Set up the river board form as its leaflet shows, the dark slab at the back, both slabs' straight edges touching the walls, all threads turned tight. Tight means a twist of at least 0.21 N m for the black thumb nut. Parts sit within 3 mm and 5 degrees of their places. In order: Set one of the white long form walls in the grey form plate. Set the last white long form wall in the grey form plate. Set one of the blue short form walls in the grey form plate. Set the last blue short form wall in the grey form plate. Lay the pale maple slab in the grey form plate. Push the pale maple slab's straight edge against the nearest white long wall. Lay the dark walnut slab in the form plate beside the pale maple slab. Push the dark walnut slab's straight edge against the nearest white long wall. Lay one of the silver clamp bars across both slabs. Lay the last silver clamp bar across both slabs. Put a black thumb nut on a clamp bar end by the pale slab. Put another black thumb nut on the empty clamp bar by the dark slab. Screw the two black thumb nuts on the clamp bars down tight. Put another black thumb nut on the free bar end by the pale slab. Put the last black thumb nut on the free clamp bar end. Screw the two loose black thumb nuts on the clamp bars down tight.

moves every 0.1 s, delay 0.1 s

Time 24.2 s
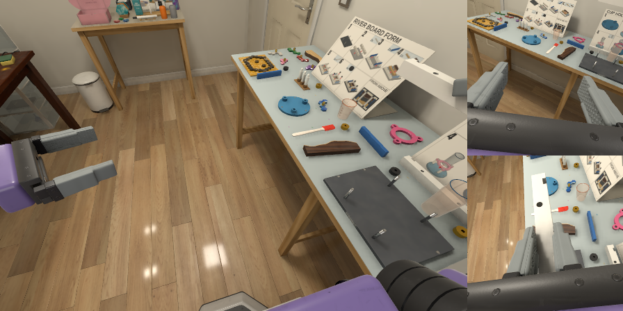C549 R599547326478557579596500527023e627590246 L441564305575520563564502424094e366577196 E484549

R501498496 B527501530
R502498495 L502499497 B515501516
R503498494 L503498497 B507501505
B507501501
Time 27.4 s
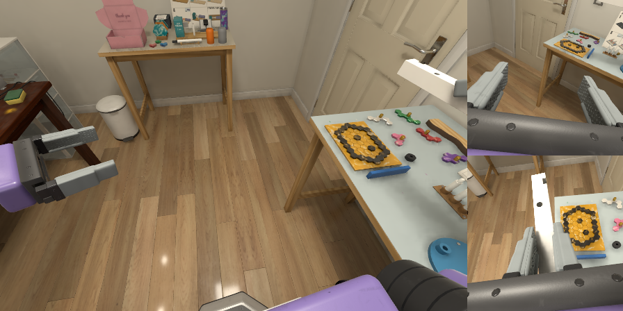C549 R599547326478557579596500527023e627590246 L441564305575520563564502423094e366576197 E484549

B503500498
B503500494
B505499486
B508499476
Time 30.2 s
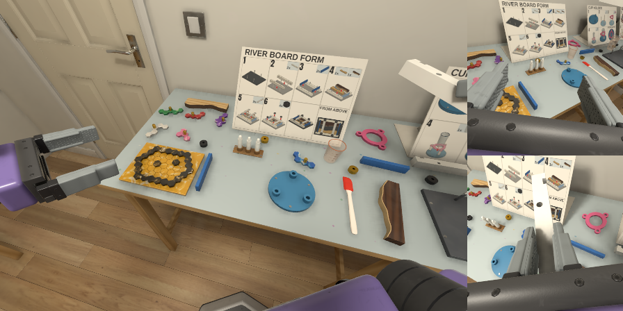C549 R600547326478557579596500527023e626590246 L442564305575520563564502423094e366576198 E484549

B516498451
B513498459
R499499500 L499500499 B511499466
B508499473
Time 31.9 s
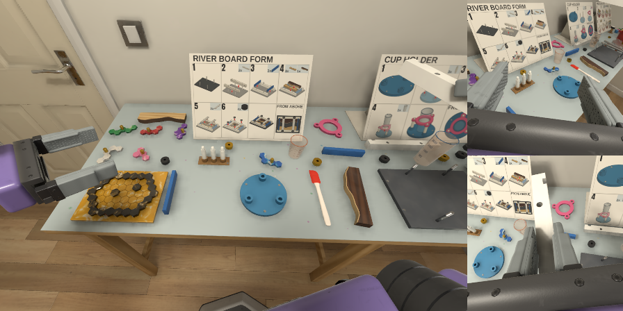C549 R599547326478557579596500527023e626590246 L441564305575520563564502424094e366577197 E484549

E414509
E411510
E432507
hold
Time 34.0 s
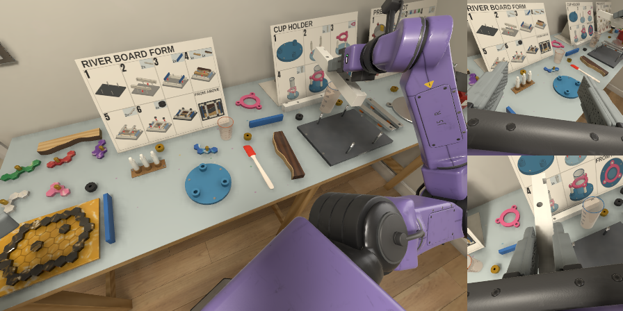C552 R567568376493557582600500508023e608597286 L414563276542520589590502457094e389576146 E460552

R522525516500527500500
R522524515501527500500
R522524515501528500500
R521524514500528499500
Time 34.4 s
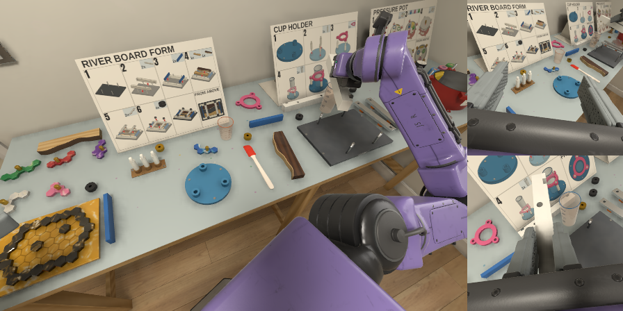C552 R573575380513557581599500484023e609594286 L414563276542520589590502457094e389576146 E460552

R521525514500528499500
R521525514500528500500
R521525514500528500500
R522526514500528500500
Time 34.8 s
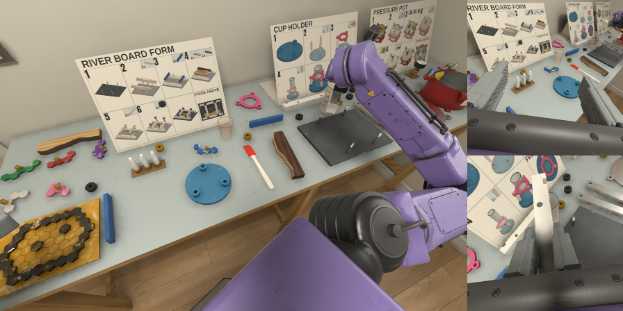C552 R580583385539557573588500453023e610589289 L414563276542520589590502457094e390576146 E460552

R522526515500528500500
R522528515500527500500
R522529515501527500500
R523531515500527499500
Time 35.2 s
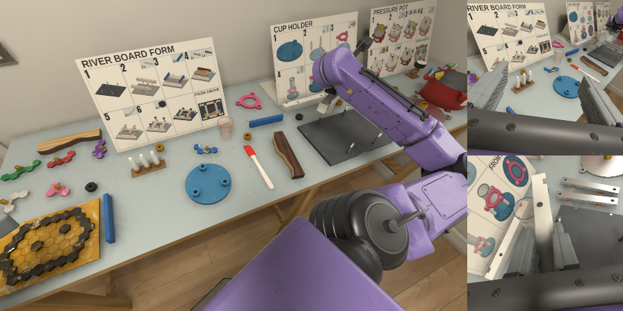C552 R587591390557557559571500430023e609583296 L414563276542520589590502457094e390576146 E460552

R523534516500527499500
R522535516500525500500
R519534514500521500500
R515531510501516500500
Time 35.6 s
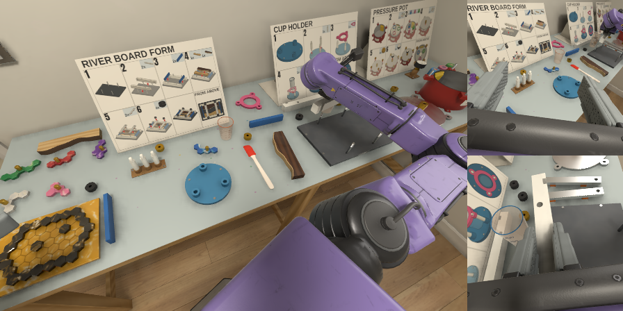C552 R593600394570557543552500415023e605579305 L414563276542520589590502457094e390576146 E460552

R510527506500510500500
R505522502
R502515501
R500508500500501500500
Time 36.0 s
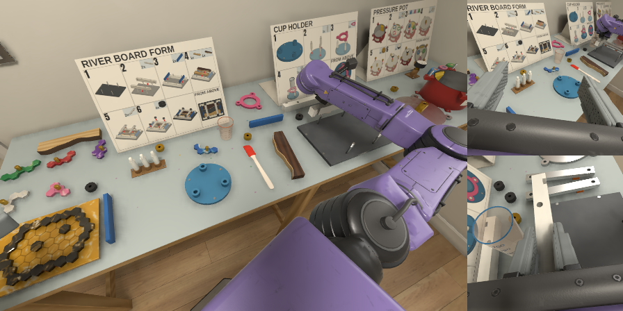C552 R597610397576557532539500408023e602578309 L414563276542520589590502457094e389576146 E460552

hold
hold
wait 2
R500502500
R499504500
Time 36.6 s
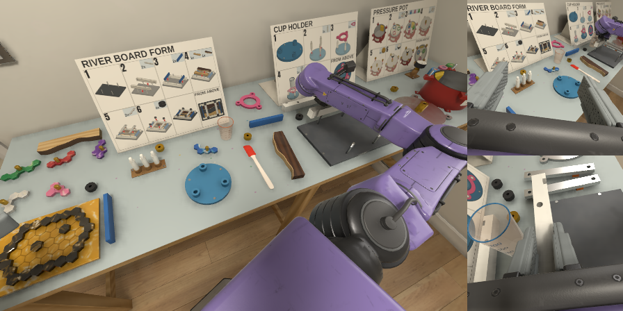C552 R597611397576557532539500408023e602578310 L414563276542520589590502457094e389576146 E460552

R499506500
R499506500
R499507500
R500506500
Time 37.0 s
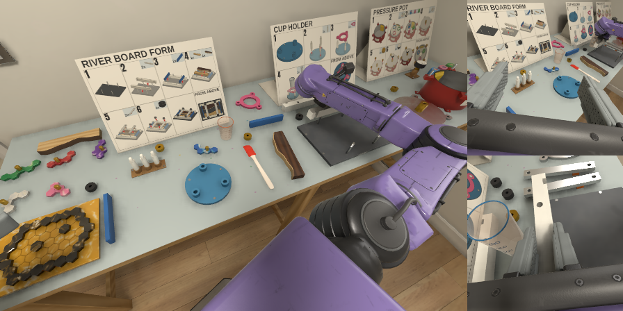C552 R596613397576557532539500408023e602578310 L414563276542520589590502457094e389576146 E460552

R500505500
hold
hold
hold
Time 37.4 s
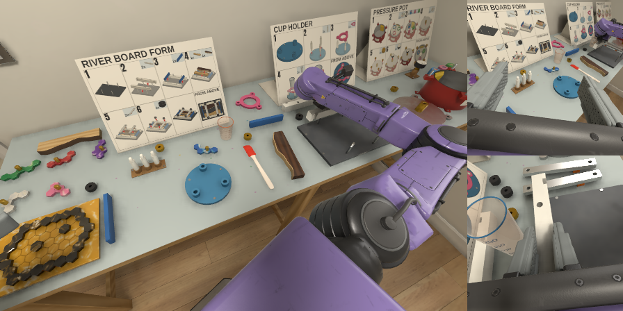C552 R596615397576557532539500408023e602579310 L414563276542520589590502457094e389576146 E460552

hold
R499506500
R500514500
R500521500
R500524500
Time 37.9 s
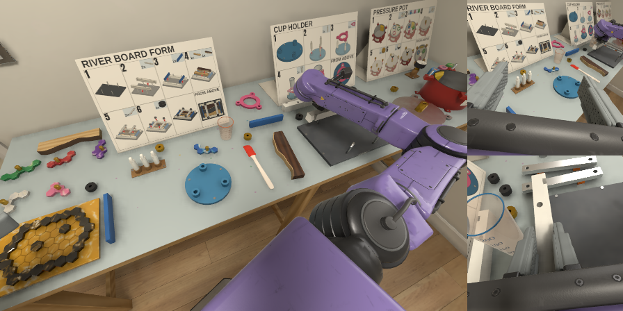C552 R596617397576557532539500408023e602579310 L414563276542520589590502457094e389576146 E460552

R500523499
R500520499
R500517499
R500514500
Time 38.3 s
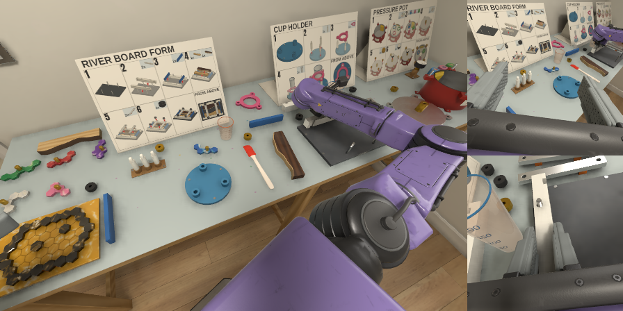C552 R596623397576557532539500408023e601579311 L414563276542520589590502457094e389576146 E460552

hold
hold
hold
hold
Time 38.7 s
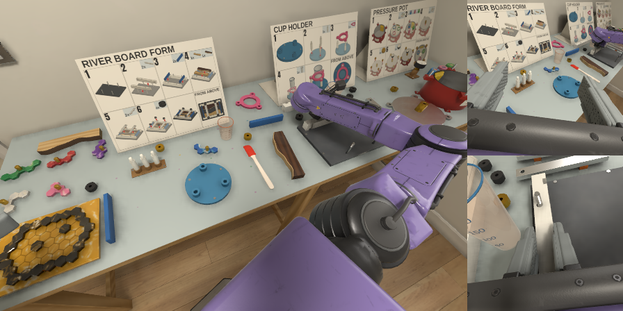C551 R597626397576556532539500408023e601579311 L414563276542520589590502457094e390576146 E460552

hold
R500502500500500500513
hold
hold
hold
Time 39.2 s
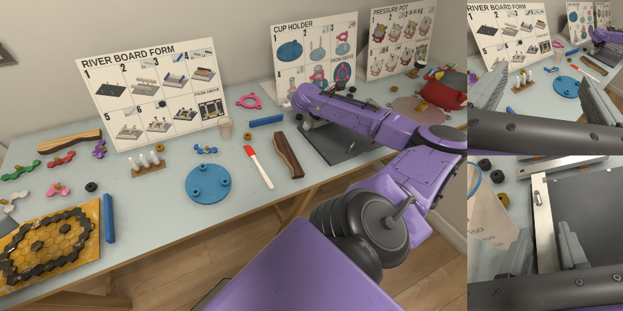C552 R597627397576556532539500408036e601579311 L414563276542520589590502457094e390576146 E460552

R500495499
R500486499
R500475500
R500464500
R500452500500500500506
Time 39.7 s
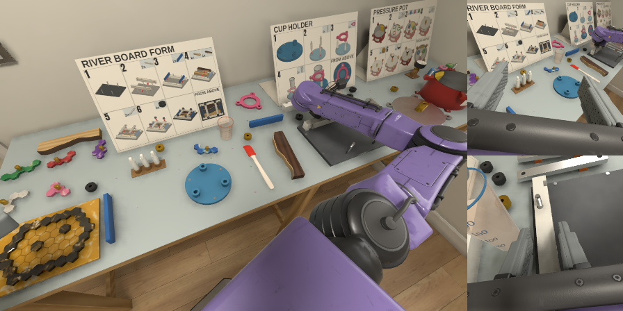C552 R596624397576557532539500408036e601579311 L414563276542520589590502457094e390576146 E460552

R499442500
R498435503
R495431509500500499500
R490436521
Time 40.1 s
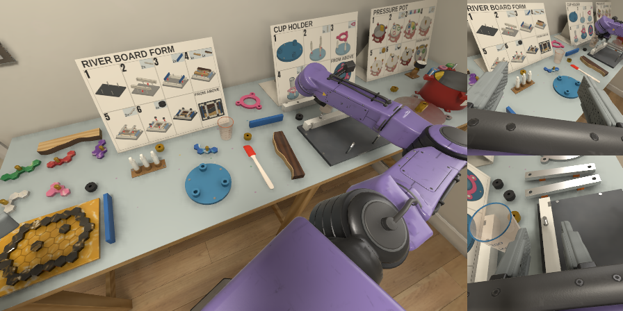C551 R596609397576557532539500408042e602578310 L414563276542520589590502457094e389576146 E460552

R483447535501500498500
R476463548501500498500
R471479557
R470498559501499498500
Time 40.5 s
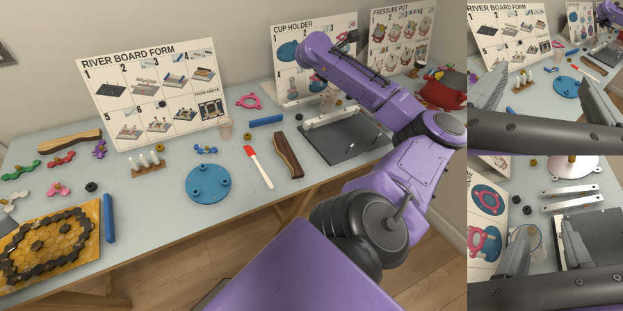C551 R593592405576556532539500408042e596574318 L414563276542520589590502457094e389576146 E460552

R471517557501499498500e451490539
R475536548502499498500e457501531
R481552535
R488561522501499499500
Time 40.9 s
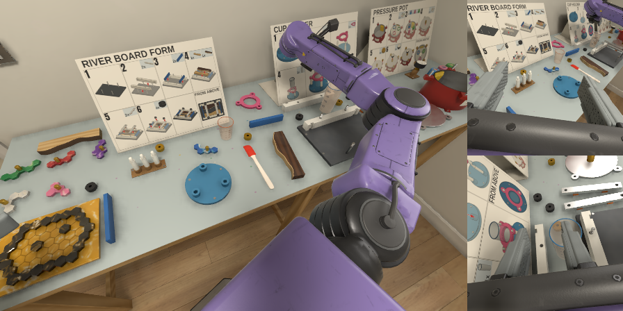C551 R584593422578554532539499408042e582570330 L414563276542520589590502457094e390576146 E460552

R494562511
R498556505
R500548501
R500539500
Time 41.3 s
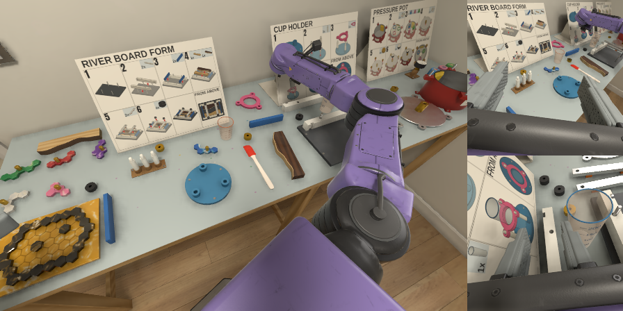C552 R581610427578553533539499408042e575574334 L414563276542520589590502457094e390576146 E460552

R500531500
R500523499
hold
hold
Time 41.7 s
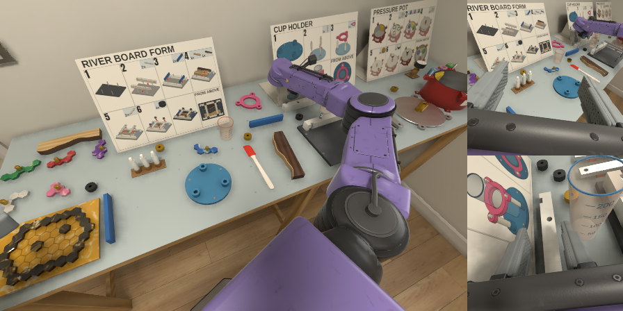C552 R581621428578553533540500408042e574576335 L414563276542520589590502457094e390576146 E460552

R500502500
hold
hold
hold
R500508499500501500500
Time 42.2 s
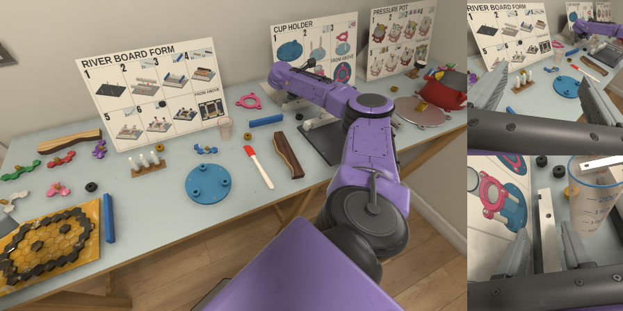C551 R581623428578553534540500408042e574577335 L414563276542520589590502457094e390576146 E460552

R500514498500502500500
R500520498
R499520498
R500514499
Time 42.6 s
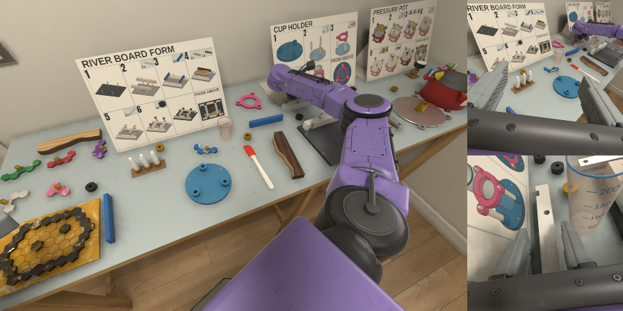C551 R581626427578553532538500408042e573578335 L414563276542520589590502457094e390576146 E460552

R500508499
hold
R500501500500500500460
R500500500500500500460
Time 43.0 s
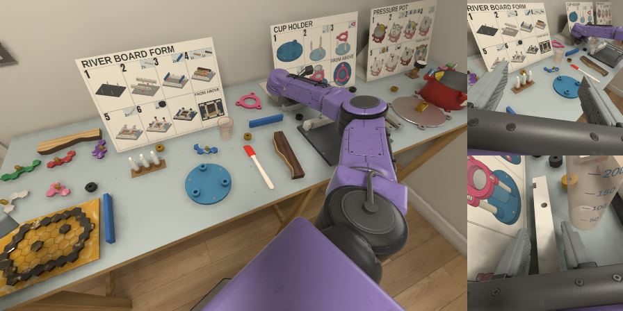C552 R581629427578553532538500408042e572579335 L414563276542520589590502457094e390576146 E460552

R500500500500500500469
hold
R500499500
R500494500
R500487500
R500479500
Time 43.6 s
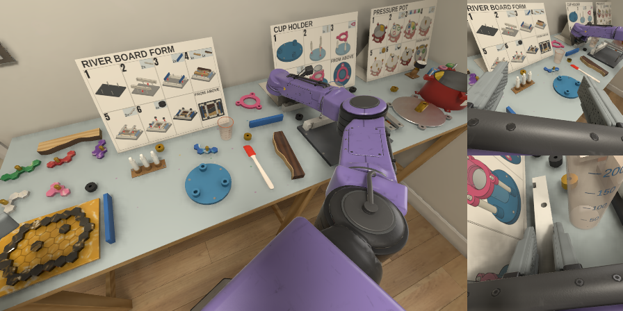C552 R581629427578553532538500408023e572579335 L414563276542520589590502457094e390576146 E460552

R500473499
R500469499
R500469500
R499477500
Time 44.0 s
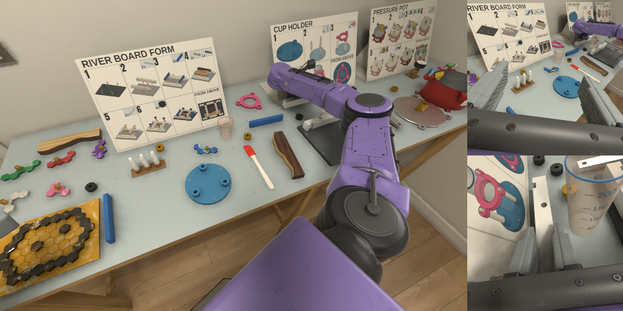C552 R581622427578553532538500408023e574577335 L414563276542520589590502457094e389576146 E460552

R500486500
hold
hold
hold
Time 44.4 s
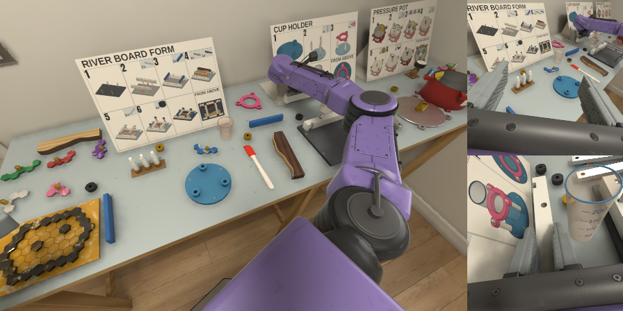C552 R581617427578553532538500408023e575575335 L414563276542520589590502457094e390576146 E460552

hold
R503484502
R507467504
R514450503
R521441498
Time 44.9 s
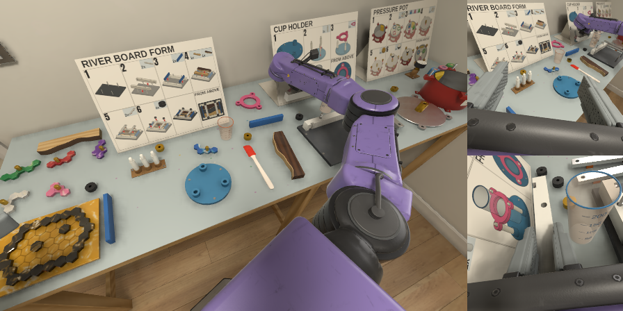C552 R582615427578553532538500408023e575574334 L414563276542520589590502457094e390576146 E460552

R530445485
R538454470
R542469455
R542482444
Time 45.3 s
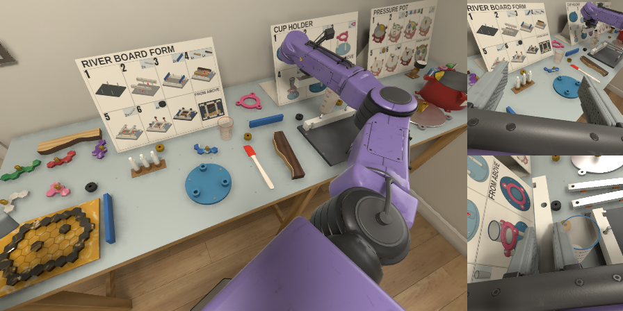C552 R589598425578553532538500408023e581571331 L414563276542520588590502457094e390576146 E460552

R539494437
R535502434e549516445
R534511435e544513442
R534517436e538512440
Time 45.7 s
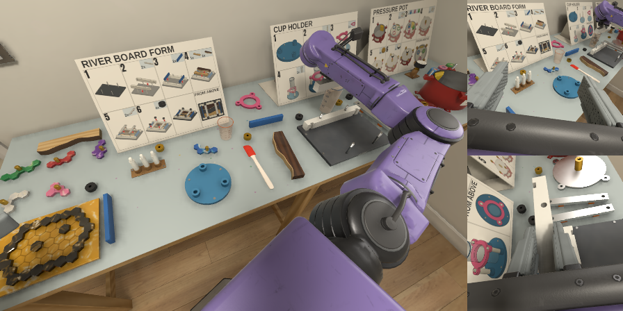C552 R601594408578553533539500408023e597575316 L414563276542520588590502457094e389576146 E460552

R530516433
R523511430
R514511428
R506512429
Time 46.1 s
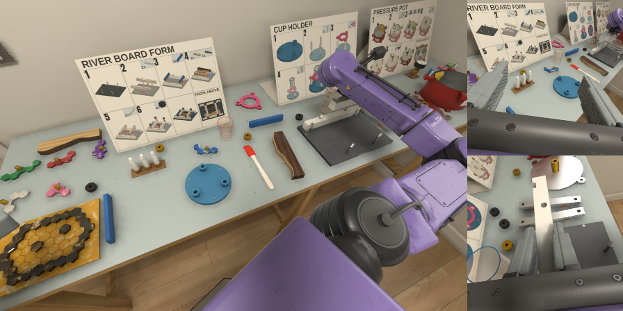C552 R610598389578553533539500408023e608579298 L414563276542520588590502457094e389576146 E460552

R501516436
R498520446
R497523459
R497524470500500500500
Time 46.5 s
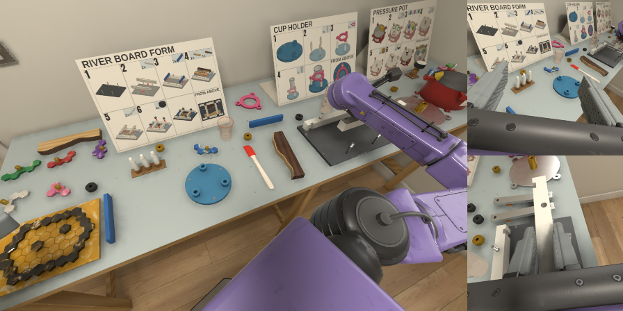C551 R612602370578553533539500408023e613581281 L414564276542520588590502457094e390576146 E460552

R498523481
R498520488
R499514494
hold
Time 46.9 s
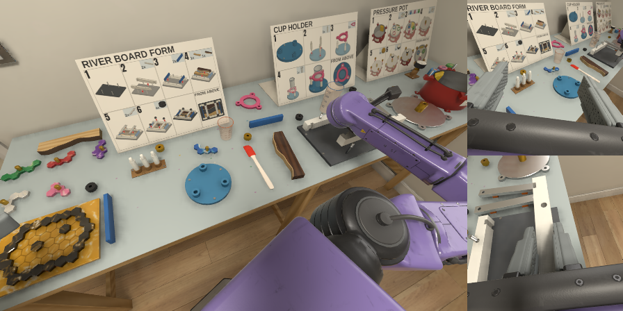C551 R611609362578553533539500408023e613583273 L414564276542520589590502457094e390576146 E460552

hold
hold
hold
R500501499
R500503499
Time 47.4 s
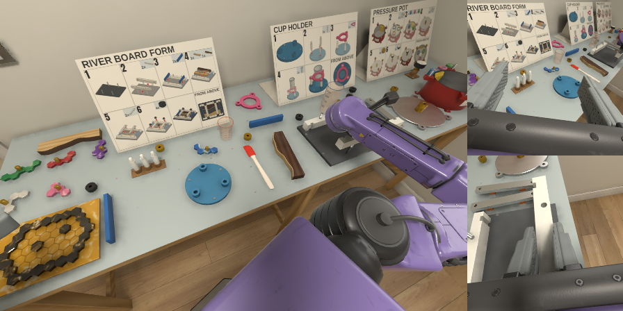C552 R611611361578553533539500408023e613584273 L414564276542520589590502457094e390576146 E460552

R500505499
R500506499
R500507500
R500506500
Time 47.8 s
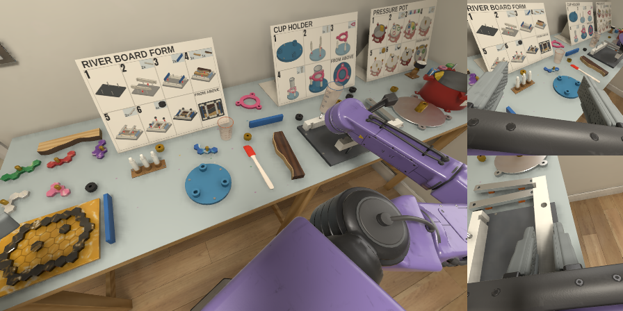C552 R611613361578553533539500408023e613584272 L414564276542520589590502457094e389576146 E460552

R500505500
hold
hold
hold
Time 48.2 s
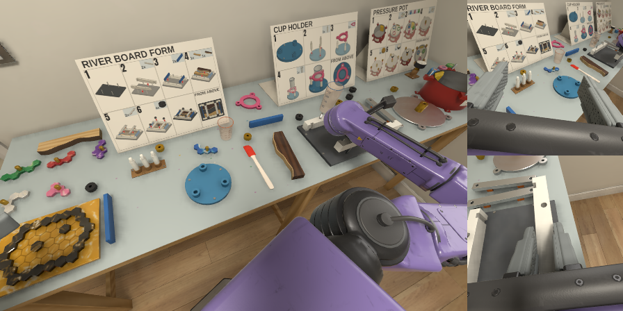C552 R611615361578553533539500408023e613584272 L414564276542520589590502457094e389576146 E460552

hold
R499506500
R499514500
R500521500
R500524500
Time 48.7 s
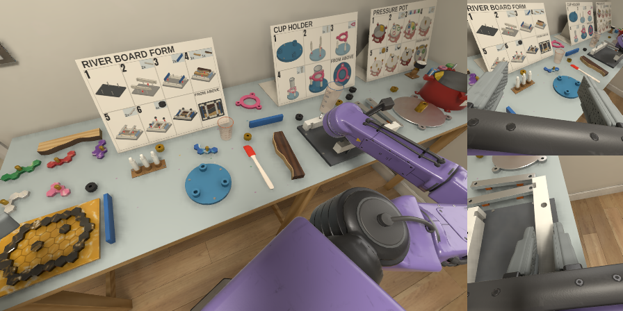C551 R611617361578553533539500408023e613585272 L414564276542520589590502457094e390576146 E460552

R500523499
R499521499
R499517499
R500513500
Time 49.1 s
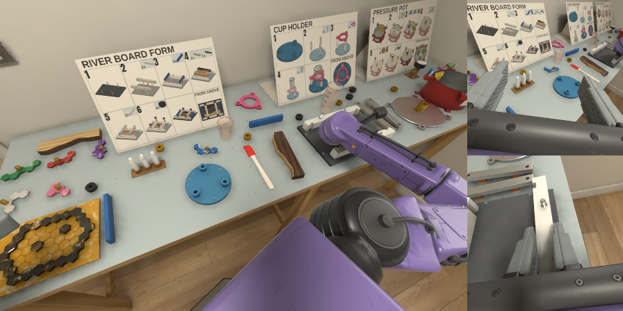C552 R611624361578553533538500408023e613587272 L414564276542520589590502457094e389576146 E460552

R500508500
hold
hold
hold
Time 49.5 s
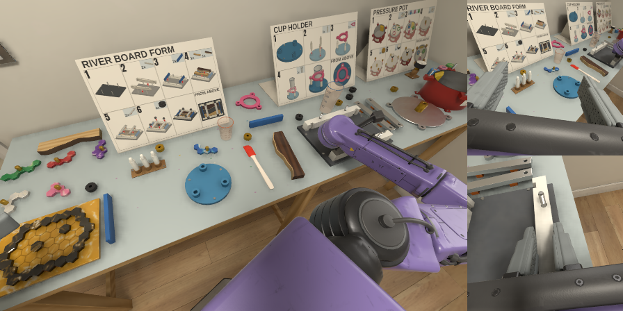C551 R611626361578553533539500408023e613588273 L414564276542520589590502457094e390576146 E460552

R500501500500500500513 L493500494
R500499500 L486500488
R499492501 L476500480
R496481503 L469500473
R489472509500498500500 L460500466
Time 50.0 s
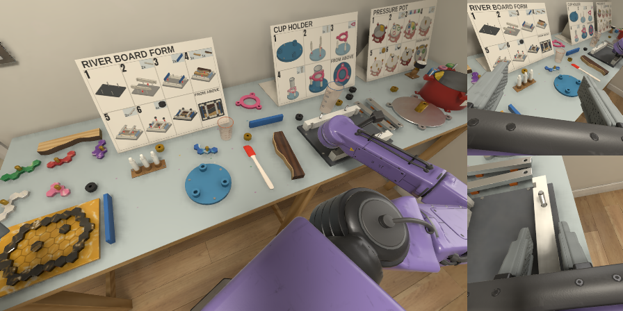C552 R611627361578553533539500408036e613587273 L411564274542520589590502457094e391578144 E460552

R479467516500497500486 L453500461
R464471526500494500500 L448500457
R451477533500492500500 L446500455
R440486536500490500500 L446500454
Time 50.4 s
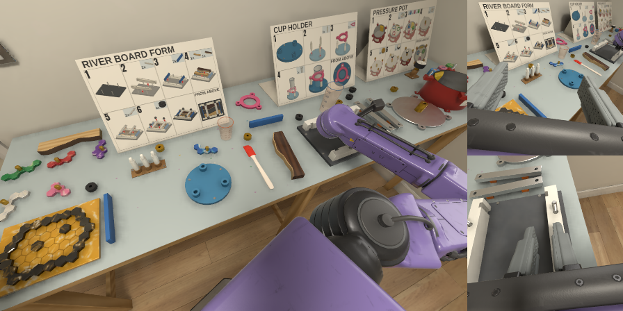C551 R606618365577553535541500409022e613585278 L398564263542520589590502457094e397586140 E460552

R433492536500489500500 L447500456
R428496532499487500500 L452500460
R425498527499486500500 L460500466
R423499522499485500500 L472501476
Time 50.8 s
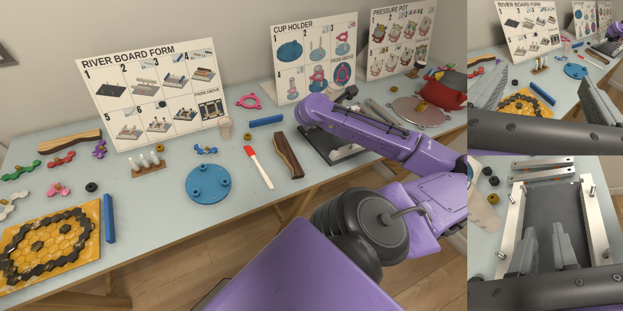C551 R588614375573553543550500414022e609581295 L382563249542520589590502457094e400590137 E460552

R422499517500484501500
R421499513500483501500 L493500494
R421499509500483501500
R421497505500482501500
